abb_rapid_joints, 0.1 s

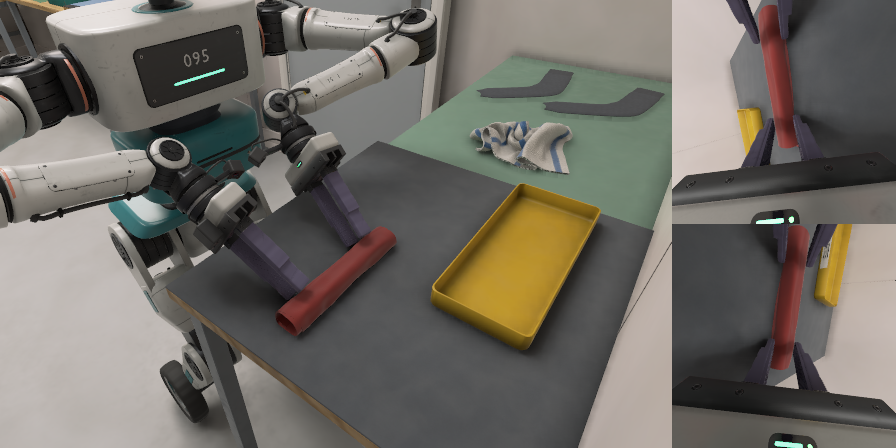R joints 93 44 -110 137 -157 72 10, 483 -96 38, 76 23 -61, 61 5 79, 35. L joints 92 26 -109 134 28 -91 26, 468 57 37, 79 -8 -60, -61 -5 -79, 34. Torso joints 291. Base. Camera 863 -361 514, -57 54 -62, 70 71 -3
T_ROB_R: MoveAbsJ [92.7,44.5,-110.0,136.9,-156.9,71.5,10.5], vmax, fine, tool0;
T_ROB_R: g_MoveTo 34.9;
T_ROB_L: MoveAbsJ [92.5,26.0,-108.8,133.6,28.1,-91.0,25.6], vmax, fine, tool0;
T_ROB_L: g_MoveTo 34.4;
Set_torso [291.2];
Set_base [0.0,0.0,0.0];

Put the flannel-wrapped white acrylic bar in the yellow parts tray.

T_ROB_R: MoveAbsJ [100.4,44.3,-106.2,132.2,-132.4,67.2,1.4], vmax, fine, tool0;
T_ROB_R: g_MoveTo 67.9;
T_ROB_L: MoveAbsJ [92.4,29.9,-97.3,129.7,46.4,-86.6,15.3], vmax, fine, tool0;
T_ROB_L: g_MoveTo 68.4;
